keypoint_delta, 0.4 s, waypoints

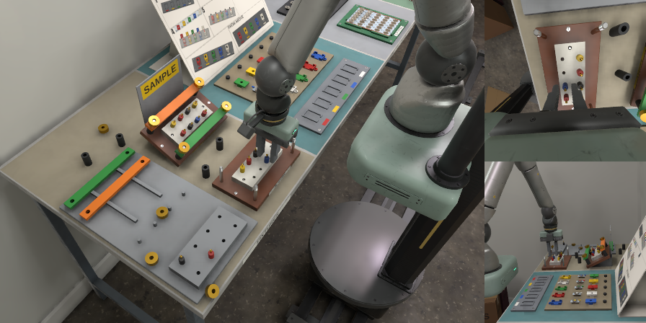R 69 697 607, -1 100 0, -83 0 55, 24. Base. Camera 755, 1 77 64, 100 -2 0

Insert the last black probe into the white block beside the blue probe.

R471473458 B500500500
